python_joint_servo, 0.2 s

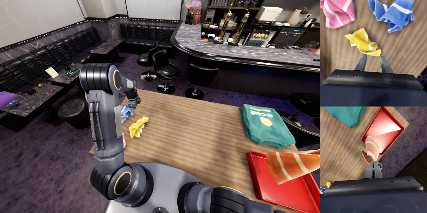R joints 99 29 99 66 128 -109 -152, 310 -561 462, 0 0 -100, -76 -65 0, 4. L joints -11 38 -33 93 1 49 85, 491 319 193, 0 0 -100, 98 19 0, 40. Torso joints 590. Base. Camera 47 18 820, 63 16 -76, 25 -97 0
right.servo_j([1.735, 0.501, 1.733, 1.155, 2.233, -1.903, -2.648])
right.gripper.move(0.004)
left.servo_j([-0.185, 0.667, -0.577, 1.615, 0.015, 0.849, 1.479])
left.gripper.move(0.040)
torso.move(0.590)
base.move(0.000, 0.000, 0.000)

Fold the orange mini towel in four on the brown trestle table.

right.gripper.move(0.006)
